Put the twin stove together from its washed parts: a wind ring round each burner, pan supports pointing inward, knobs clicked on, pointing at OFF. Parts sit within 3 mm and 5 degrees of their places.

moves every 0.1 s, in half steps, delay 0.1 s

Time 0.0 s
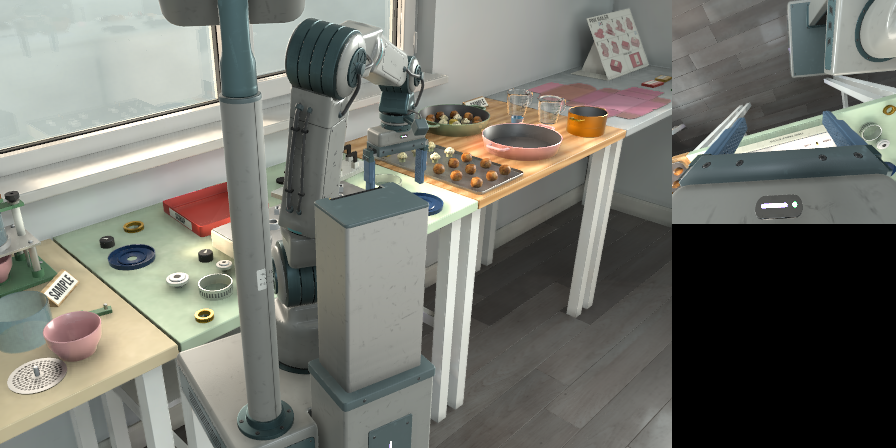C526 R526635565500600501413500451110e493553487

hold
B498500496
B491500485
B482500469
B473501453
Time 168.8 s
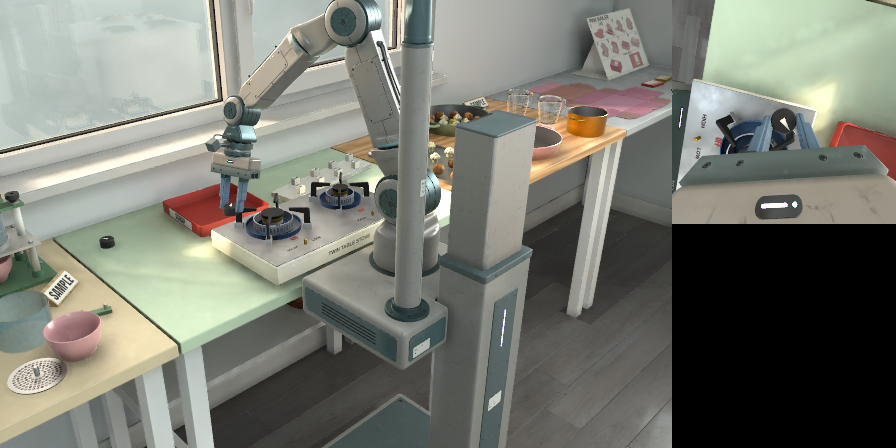C526 R437666613486595473410499544034e509557600

R607480528500474500500
R608494530500472500500
R610500531498472499500
R611502532500472497500
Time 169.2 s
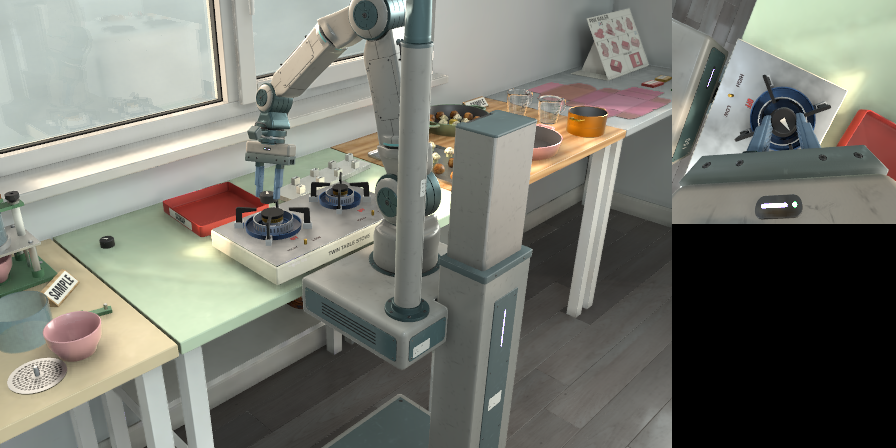C526 R459663619491595470403499526034e520553595

R613502530501472498500
R611504529500472500500
R611504532500472500500
R611506532500472500500
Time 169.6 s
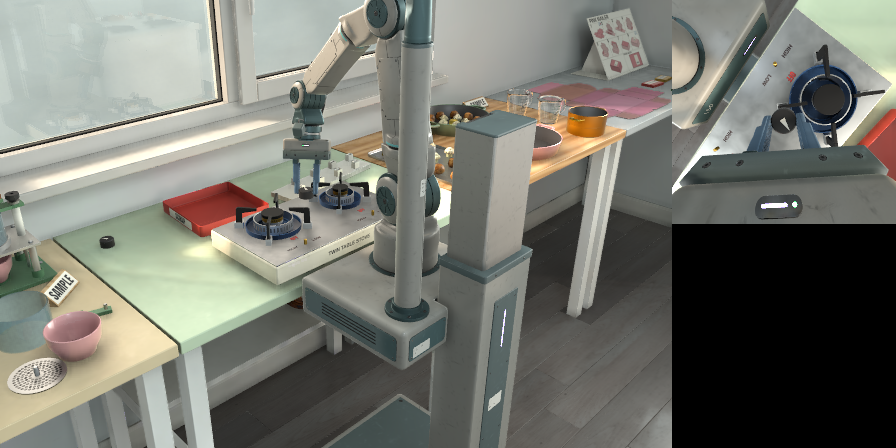C526 R479664624496595470400499509034e525552591

R611508532501472498500
R610510531500472497500
R609510532500472497500
R603512530500474500500
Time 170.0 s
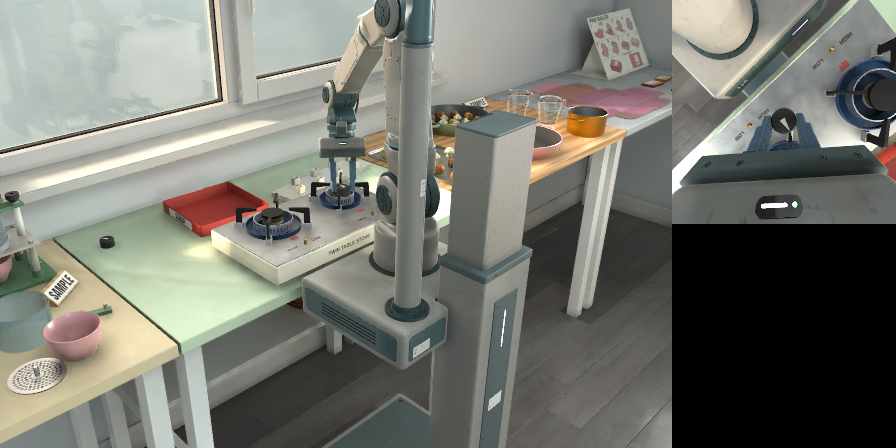C526 R505665631503595470401499486034e530552589

R585510524500480500500
R559508518501486498500
R530506510501492498500
hold
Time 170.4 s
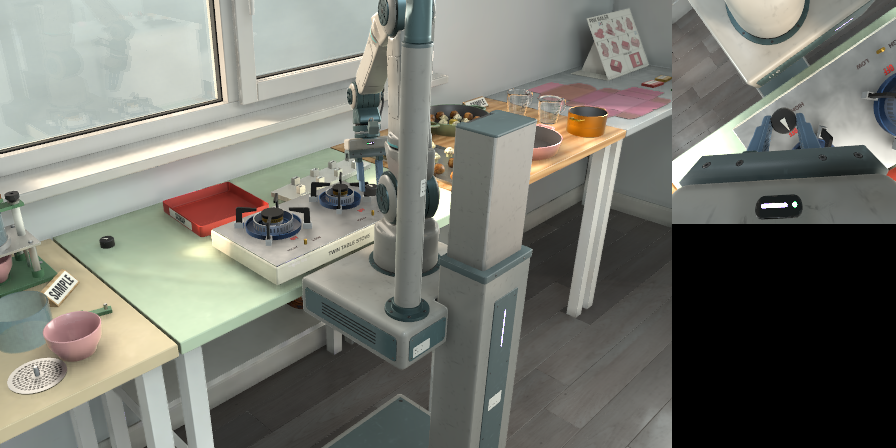C526 R518667635506595470403499476034e531552590

hold
hold
R500516503
R499534504501500498500
R501548506
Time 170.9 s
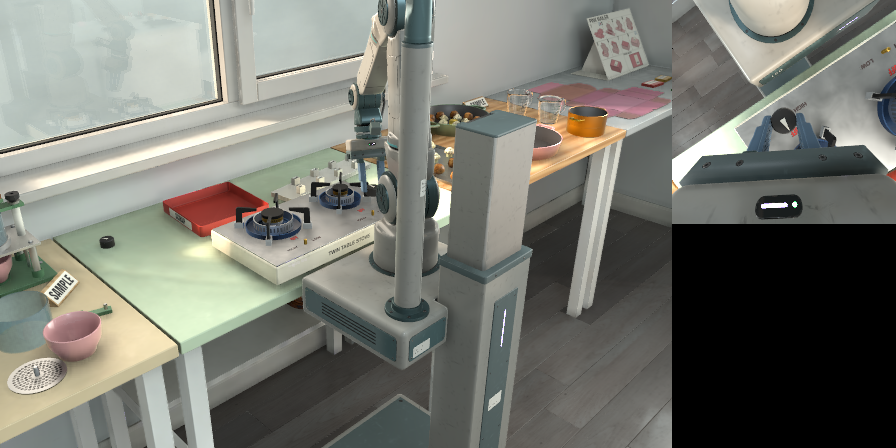C526 R518669635507595471403499476034e530552593

R500550503501498498500
R500542503
R500530503
R500522500
